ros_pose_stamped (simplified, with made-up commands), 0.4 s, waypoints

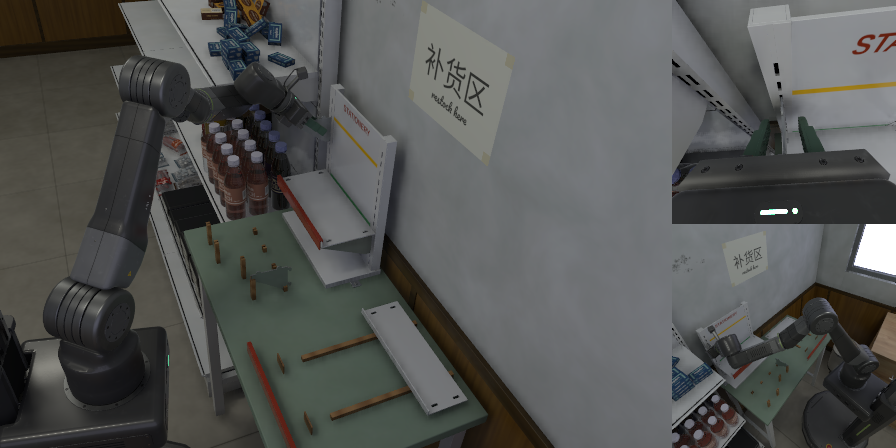R 578 558 1115, 73 17 -66, 23 -97 0, 40. Base. Camera 305 -817 1884, 19 76 -62, 98 -20 6
pose: {position: {x: 0.5777, y: 0.5576, z: 1.1149}, orientation: {x: -0.905, y: -0.103, z: -0.410, w: 0.049}}
gripper: {position: 0.0401}
base: {forward: 0.0000, left: 0.0000, turn_left: 0.000}

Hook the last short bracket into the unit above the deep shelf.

pose: {position: {x: 0.5416, y: 0.5465, z: 1.1684}, orientation: {x: -0.905, y: -0.103, z: -0.411, w: 0.049}}
base: {forward: 0.0000, left: 0.0001, turn_left: 0.000}
